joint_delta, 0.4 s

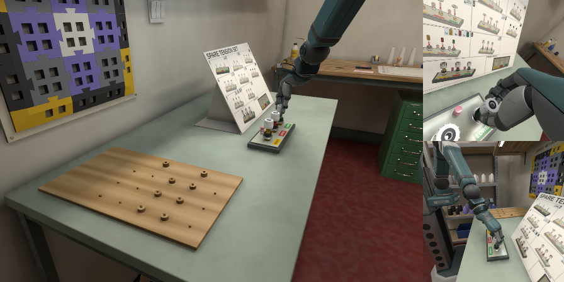R joints 59 47 95 0 13, 408 -536 84, 13 5 -99, 35 -94 0, 21, tips 14 28 125, 24 64 126, 6 64 124. Torso joints 655. Base. Camera 316 395 375, 32 -85 -42, -93 -36 0

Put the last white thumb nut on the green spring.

R501499508485527508t500495500i500505500m500505500 B500500500
